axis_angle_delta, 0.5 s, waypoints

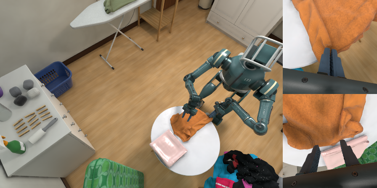R 594 -78 814, 47 22 -85, 1 97 25, 44. L 373 58 738, 69 -13 -71, -64 -57 -52, 3. Base. Camera 1215 -14 2134, -34 -33 -88, -73 68 2

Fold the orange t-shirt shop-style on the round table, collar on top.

right position: 3.0 2.9 -1.9; rotation: -0.97 0.24 0.00 8.3
left position: 0.0 0.0 0.0; rotation: -0.03 0.69 0.73 0.1; gripper: 0.5
base: 0.0 0.0 0.0
